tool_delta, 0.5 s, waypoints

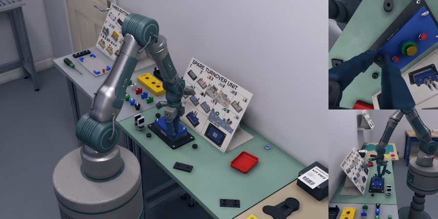R 19 1291 1639, 1 100 0, 46 0 89, 23. Base. Camera 2218, -1 58 81, 100 2 0

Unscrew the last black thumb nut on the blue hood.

R510493500500501363477 B500500500
